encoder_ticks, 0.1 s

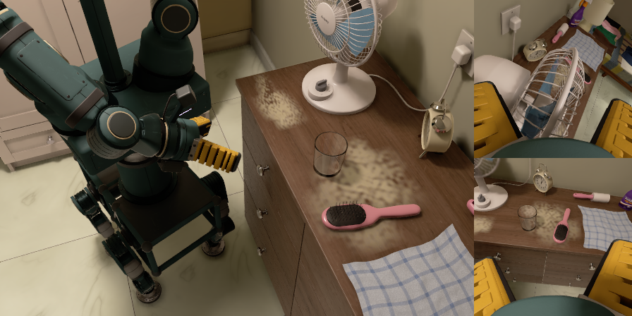R joints -6 17 1 118 65 38 45, 521 -18 309, 30 82 -48, 95 -20 25, 87. L joints 60 -21 -7 122 57 56 89, 304 495 390, 84 -5 -54, 9 -97 23, 87. Torso joints 95. Camera 972 -323 926, -51 38 -77, 62 78 -3
1985,2242,2062,3394,2792,2486,2557,87,2736,1808,1965,3442,2698,2691,3063,87,95

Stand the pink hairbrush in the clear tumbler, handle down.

1942,2321,2074,3357,2821,2390,2596,87,2736,1809,1965,3441,2698,2691,3064,87,95
